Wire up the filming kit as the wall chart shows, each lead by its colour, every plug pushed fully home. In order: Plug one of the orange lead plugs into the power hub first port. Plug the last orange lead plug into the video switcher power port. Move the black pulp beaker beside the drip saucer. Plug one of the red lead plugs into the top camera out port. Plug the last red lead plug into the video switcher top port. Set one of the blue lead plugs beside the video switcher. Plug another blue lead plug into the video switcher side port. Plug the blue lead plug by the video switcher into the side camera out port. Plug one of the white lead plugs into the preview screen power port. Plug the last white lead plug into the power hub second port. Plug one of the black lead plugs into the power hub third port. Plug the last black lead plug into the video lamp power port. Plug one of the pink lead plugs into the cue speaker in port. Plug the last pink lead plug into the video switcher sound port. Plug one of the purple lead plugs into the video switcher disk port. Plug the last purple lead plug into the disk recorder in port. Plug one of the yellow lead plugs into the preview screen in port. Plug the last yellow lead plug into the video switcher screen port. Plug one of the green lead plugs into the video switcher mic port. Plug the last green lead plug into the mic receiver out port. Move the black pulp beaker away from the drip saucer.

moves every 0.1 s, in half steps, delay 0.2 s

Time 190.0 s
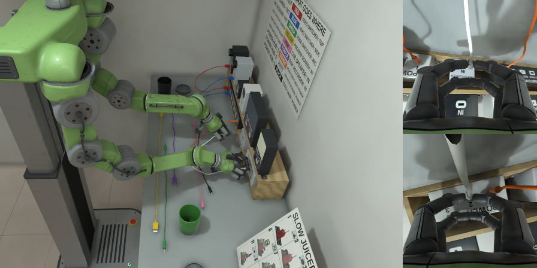C543 R571755476590539518489479597006t519488630i518510630m482505629r482494629e449707431 L548748521561577518472500596006t518512630i518490630m482495629r482506629e433697516

R516496501i502474481
R517494500t499517488i502474481
R518494502i502474481
Ri502474481
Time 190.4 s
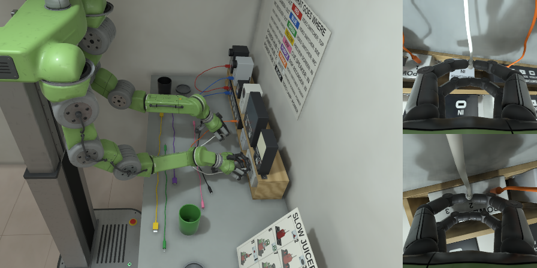C543 R571755477590540518489479597006t519488630i518510630m482505629r482494629e450707432 L548748521561577518472500596006t518512630i518490630m482495629r482506629e433697516

hold
hold
R506496501t500510494i500486492m500487492r500513492
R500496500t501500500i500499500m500499500r500501500
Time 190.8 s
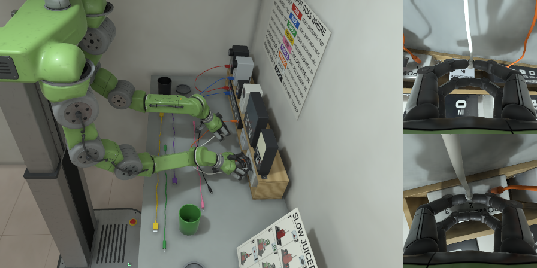C543 R572755476590539518489479597006t518488630i518510630m482505629r482494629e450707432 L548748521561577518472500596006t518512630i518490630m482495629r482506629e433697516

R498496501t500499500i500501500m500501500r500499500
Rt500498500i500502500m500501500r500499500
Rt500498500i500503500m500501500r500498500
R499498498i500502500m500501500
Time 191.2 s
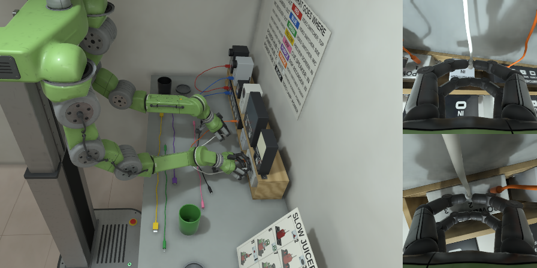C543 R572755477590539518489479597008t518487630i518511630m482506630r482493629e450707432 L548748521561577518472500596006t518512630i518490630m482495629r482506629e433697516

Rt500499500i500501500
hold
Rt500501500i500499500
hold
Rr500499500
hold
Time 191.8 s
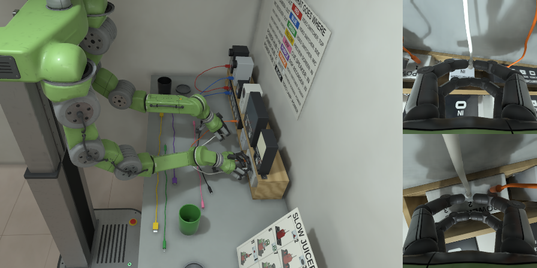C543 R572754477590539518489479597011t518485630i518513630m482507629r482492629e449707432 L548748521561577518472500596006t518512630i518490630m482495629r482506629e433697516

R492496498 L498494494501502497500
R483488497 L497486485501504494500
R466476492498500501500t500501500m500505500r500497501 L497472471503508491500
R444462485493500505500i500501500m500505501 L499456450504514485500
R432462471487498509500r500497501 L504446434505520479500
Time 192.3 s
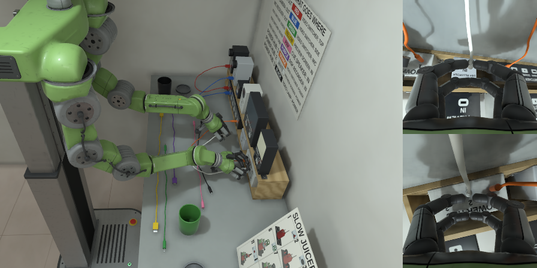C543 R570753476590539518489480597010t518486630i518512630m482507629r482491629e448707431 L548746519564575517473500596006t518512630i518490630m482495629r482506629e432697516

R435472457479498515500m500502501r500498501 L515440429503522476500
R451486453475498517500 L529448439503520479500t501492495i499513492m500510494r500489493
R470498460480498516500m500501500 L544464458501514484500t501493496i499512493m500508495r500490494
R485504471485500513500 L545480477500508490500i499512493
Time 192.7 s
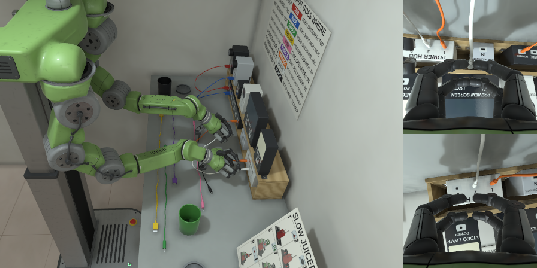C543 R556747469586548514489490599010t518487630i518513630m482512630r482488630e436705425 L551735505576565510487500599006t518512630i518490630m482495629r482506629e428698515

R495504482488500508500 L533490492t500492495i499513492m500510494r500489493
R496502491493500505500 L516494499t499493496i499512493m500509495r500490494
R494500495 L503496501i499512493
Li499512493
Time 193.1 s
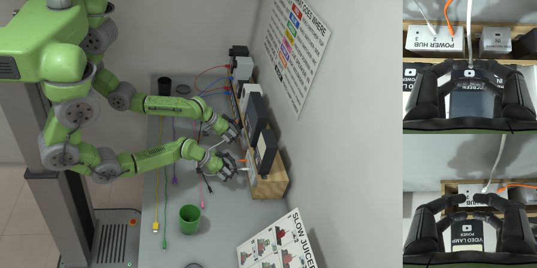C543 R554748464582557509489500599010t518487630i518513630m482513630r482488630e434703423 L560731501580560506492500600006t519512630i518490630m482495629r482506629e434697513

Li499512493
R500498500
hold
hold
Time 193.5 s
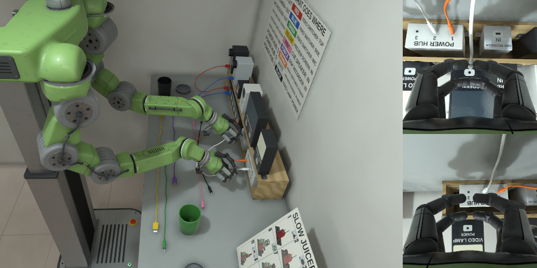C543 R553748463582557509489500599010t518487630i518513630m482513630r482488630e433703423 L559731501580560506492500600006t518512630i518490630m482495629r482506629e434697513

hold
hold
L503492501499500503500
L510488500t501492495i499513492m500509494
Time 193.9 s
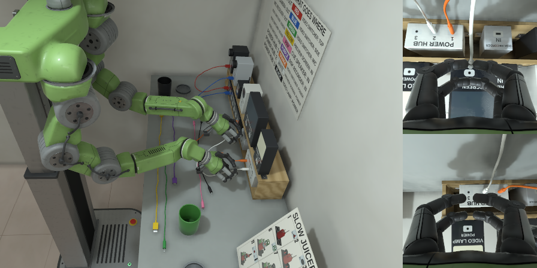C543 R553748463582557509489500599010t518487630i518513630m482513630r482488630e434703423 L560731501580560506492500600006t518512630i518490630m482495629r482506629e434697513

L520486501501500504500
L524488500499502506500
L522488500
L514494500499500503500
